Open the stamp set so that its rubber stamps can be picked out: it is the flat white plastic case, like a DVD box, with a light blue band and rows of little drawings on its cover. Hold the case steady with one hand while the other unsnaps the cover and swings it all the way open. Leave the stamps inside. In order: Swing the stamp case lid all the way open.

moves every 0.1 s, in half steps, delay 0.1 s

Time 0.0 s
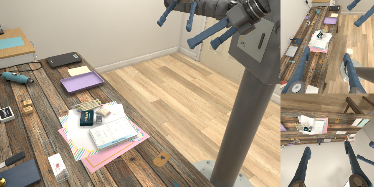C533 R539573486460573445577494436124e552569592 L554569428443573537574527562124e601577343

hold
Le509490494
Le526474482
Le541460475
Le550452470
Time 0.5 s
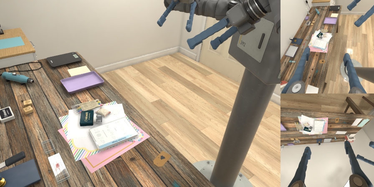C533 R539573486460573445577494436124e552569592 L554569428443573537574527562124e604574341

Le552450473
Le553448475
Le551450479
Le550450483
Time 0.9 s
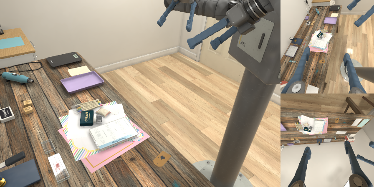C533 R539573486460573445577494436124e552569592 L554569428443573537574527562124e612565337

Le548452484
Le545454488
R498502500500500500460 L496502501502502500460e543460489
R485512495502494500460 L465516504510510502460e530492491
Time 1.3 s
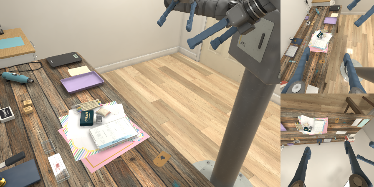C533 R539573486460573445577494436124e552569592 L554569428443573537574527562124e619557334

R467526490506488503460 L427532511520522502460e514530492
R452540485508484503500 L396552512530528503500
R446546484508482503460 L384564512537530507460
R448548485508482503460 L389572508543524512460
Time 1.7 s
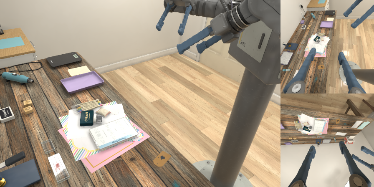C533 R532578484463575445581497442084e552572592 L540575430448567554582519554084e620564334

R448548485508482503500 L391578505544518514460
R450552487509482506500 L398586502546512516460
R451552487509482506500 L404590501547506519460
R453554490509480506500 L413594501547500521460
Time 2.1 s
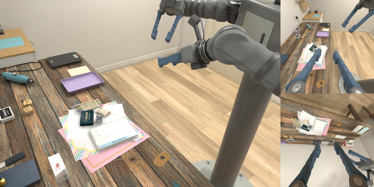C533 R524586482467577445587502451049e552577591 L523589431450547573585513550031e620578334

R453554490508480503500 L418594502547492521469
R453556491508480503500 L422592504545486522500
R455558492508482503500 L428588507543478520500
R455558492509482506500 L432584508539472519500
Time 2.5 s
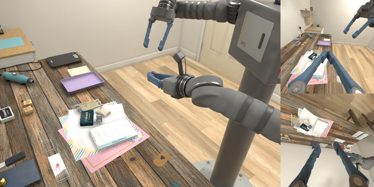C533 R516595480472579445592506462049e551580590 L510603432442521579582508557000e620597338

R457558492509482504500 L433580508536466517500
R458558495509480504500 L435576511530460514500
R458558496508480503500 L437572513527456509500
R460560497507480505500 L440568518522454502500e467534535
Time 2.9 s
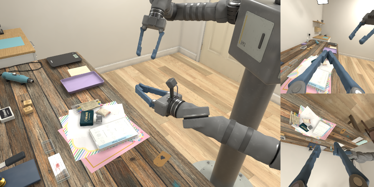C533 R509605479477581446596509472049e550583587 L499616433426502568568503574000e620616348

R460562497509480506500 L442566520517454497500
R460562497509480506500 L442566520512452490500
R462560497509480504500 L444566518507452485500
R462562499509480504500 L449566521502454476500
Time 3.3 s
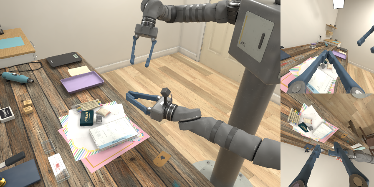C533 R503615479481583448598513484049e549586585 L490627437412499547547493588000e610616352

R462562499509480504500 L453566524497458471500
R461562501509480506500 L459562527494462464500
R461562501509478506500 L462558528491466460500
R463562501509478506500 L467552525491470458500
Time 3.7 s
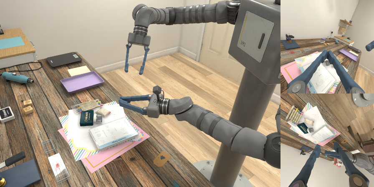C533 R496625479485585450599515497049e548588581 L483637441405516526524489596000e597615360

R463562503509478504500 L470550521490476455500
R463562503509478504500 L477548516488480453500
R463562503509478506500 L480544511488482451500
R460564505511478506500 L486542508488484451500
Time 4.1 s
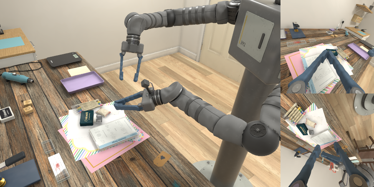C533 R490636479490588453598517511049e546589576 L478645444409540512509491599000e586611369

R460562505511478506500 L491542503488486451500
R462562507511478506500 L498544500491488450500
R462562505509478506500 L507546497491492450500
R462562507509478506500 L514546501493494448500
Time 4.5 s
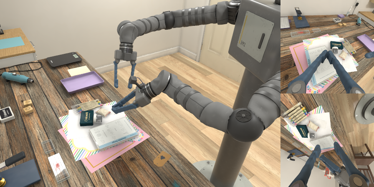C533 R484646480493590457595519524049e544590571 L477652444423564503500495600000e577605375

R460562507509478504500 L522548502493498450500
R462556507509480504500 L527544507494500452500
R466550508509482504500 L531542510496502457500
R475540506507486505500 L526532511498504465500
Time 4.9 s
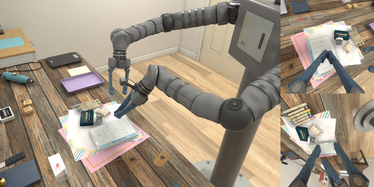C533 R478656481496592461591519537049e542591563 L481659444443582500499499600000e572601381

R481530505505488505500 L522524512499504473500
R487518504 L515512509
L509504506499502492500
R498504500502500500500
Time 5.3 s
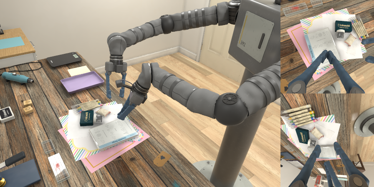C533 R475660482496593463589520542049e541592560 L484662446453588500501500600000e570600384

L500500500
R500500500
hold
L500504502
L504514503
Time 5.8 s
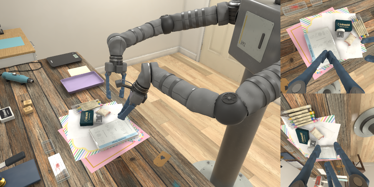C533 R475660482496593464589520542049e541592559 L484662446453588500501500600000e570600384

L505522505
R500500502 L505528505
L503530505
R502500502500498500500 L501532504
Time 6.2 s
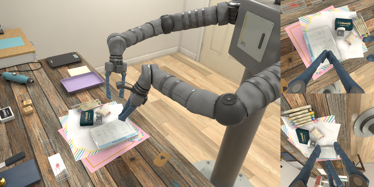C533 R475660482496593464589520542049e541592559 L484666447453588500501500600000e570602385

R502500502 L500534502
L500534500
L500534500
R502500502 L500530500
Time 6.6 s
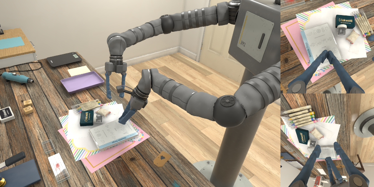C533 R475660482497593464588520542049e541592560 L485671447453588500501500600000e571604386

L500526500
L500522500
L500520500
R500500502 L500516500
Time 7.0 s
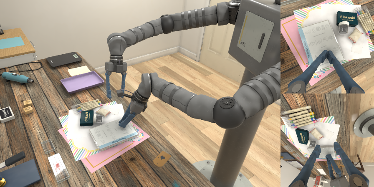C533 R475660483497593464588520542049e541592560 L485676447453588500501500600000e572606387

L500512500
hold
R500500500
hold
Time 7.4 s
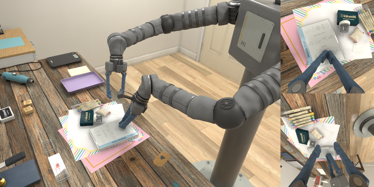C533 R475660483497593464588520543049e541592560 L484676447453588500501500600000e572606387

hold
R503502496 L500506500
R503506492 L502504500
R506508489 L508502503
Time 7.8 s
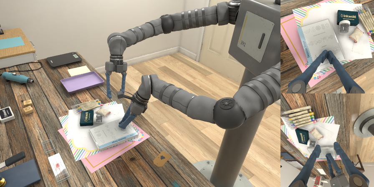C533 R476660482497593464588520542049e541592560 L484676447453588500501500600000e572606387

R506508489 L513502508
R506508489 L524504514
R506508489 L533504520
R506508487 L541504522
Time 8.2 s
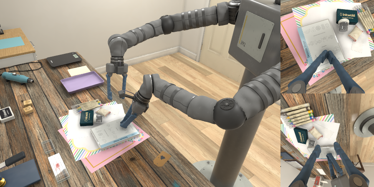C533 R477661481497593464588520543049e541593559 L487676449453588500501500600000e572607386

R508508487 L544504524
R508508487 L541504522
R508508487 L536502517
R507508485 L526496511
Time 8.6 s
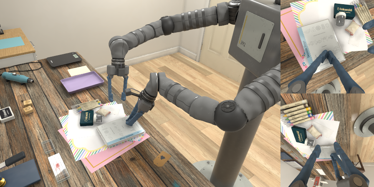C533 R478662478497593464588520542049e541594559 L494676453453588500501500600000e573608386

R507508485 L518488503
R507508485 L512478492502496500500
R509508485 L510470479504490501500
R509508485 L513470464508482499500
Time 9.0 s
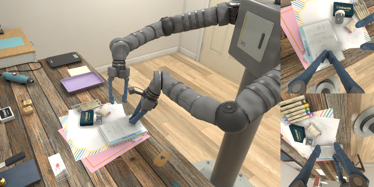C533 R479664476497593464588520542049e541595557 L496674452453588500499499600000e574607383

R509508485e503514492 L515474450512474500500
R508508487 L518478434516466501500
R506508487 L519480426518460501500
R506506491 L520484422518456501500
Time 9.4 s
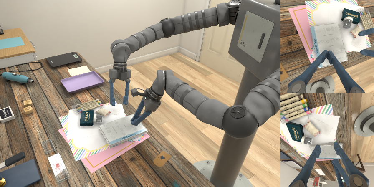C533 R481665474497593464588520543049e542596556 L499670443452588499482491598000e578606375

R504504491 L518486420520454502500
R505504493 L520488420520454502500
R505506493 L520490424518458501500
R503504494 L514492446512470500500
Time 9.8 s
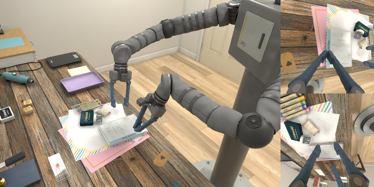C533 R482666472497593464588520542049e542597556 L502667430452588497458480589000e585606366

L507496471
L502498490502494500500
hold
hold
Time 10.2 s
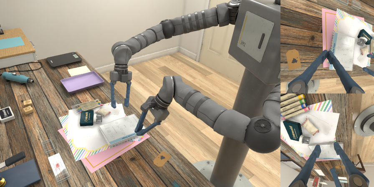C533 R482666472497593464588520542049e542597555 L503667426452588496452478585000e587606364

hold
R500510498514496501500 L500510502495500495500
R499518496528492501500 L498518502489502492500
R497524493538488501500 L497524504488502490500
R497526495538490501500 L497526504485502491500
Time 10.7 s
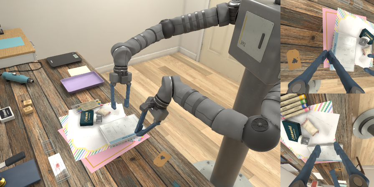C533 R482669471498597474587515548049e540594548 L503669426455589493452483586000e585606366

R498524498535492500500 L497526504487502492500
R498526498529492499500 L497528506489502492500
R498528498523494498500 L497528504
R501528496517496497500 L497528506496500497500
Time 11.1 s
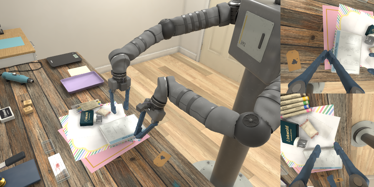C533 R481673471499600491584506554049e539591535 L503673427459590487452490587000e582607371

R501528496511498498500 L497528504
R503528496507500497500 L497526506
R502528498505500497500 L499524506
R502526498 L499522504
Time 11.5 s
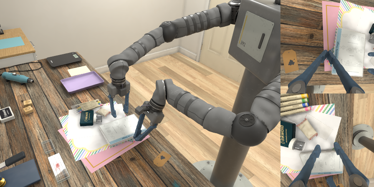C533 R481677470501600496584502554049e540592530 L502677428459590487452491587000e581609372

R500522498 L500520502
R500520500 L500518502
R500516500 L500514500
R500512500 L500512500
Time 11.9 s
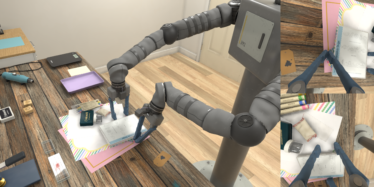C533 R481681470501600497584500554049e541594526 L502680428459590486452491587000e582610373

R500510500
hold
hold
hold
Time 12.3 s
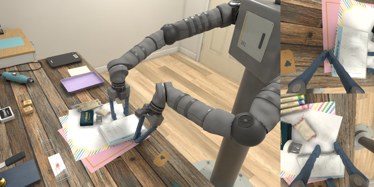C533 R481681470501600497584500554049e541594526 L502681428459590486452491587000e582610373

hold
R500504500 L500504500
R500498500 L500500500
R500498498 L500498502
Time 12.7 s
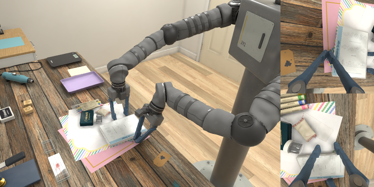C533 R481681470501600497584500554049e541594526 L502680428459590486452491587000e582610373

R503498494 L497498506
R506498491 L494500509
R506500487 L492500513
R506500487 L494500513
